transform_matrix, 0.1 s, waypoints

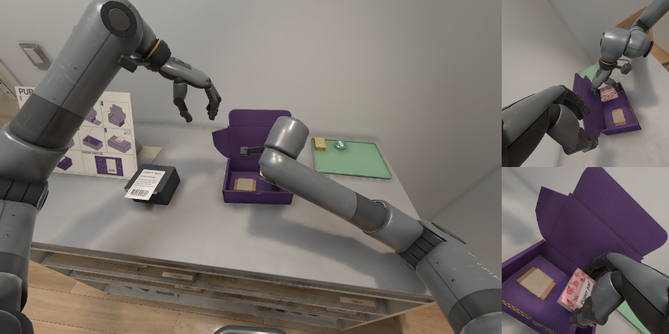R 557 -36 957, 1 -1 -100, 100 2 1, 71, tips 17 4 124, 28 92 125, 6 92 125, -17 91 121. L 564 158 1131, 0 0 -100, -37 93 0, 40, tips 17 -18 124, 26 -74 125, 6 -75 125, -15 -75 121. Base. Camera 131 4 1385, 70 4 -71, 5 -100 0
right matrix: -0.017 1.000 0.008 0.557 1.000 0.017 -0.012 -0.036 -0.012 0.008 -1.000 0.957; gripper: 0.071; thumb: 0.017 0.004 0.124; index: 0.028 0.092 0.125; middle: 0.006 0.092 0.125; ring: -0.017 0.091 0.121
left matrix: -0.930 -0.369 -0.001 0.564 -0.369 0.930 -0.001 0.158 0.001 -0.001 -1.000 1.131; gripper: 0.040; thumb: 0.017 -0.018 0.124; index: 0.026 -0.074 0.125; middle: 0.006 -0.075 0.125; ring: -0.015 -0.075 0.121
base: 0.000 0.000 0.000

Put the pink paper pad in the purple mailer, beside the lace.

right matrix: -0.016 1.000 0.008 0.559 1.000 0.016 -0.011 -0.036 -0.012 0.008 -1.000 0.942; gripper: 0.057; thumb: 0.017 0.019 0.124; index: 0.027 0.084 0.126; middle: 0.006 0.087 0.124; ring: -0.017 0.088 0.121
left matrix: -0.934 -0.358 -0.001 0.565 -0.358 0.934 -0.001 0.159 0.001 -0.001 -1.000 1.131; thumb: 0.017 -0.019 0.124
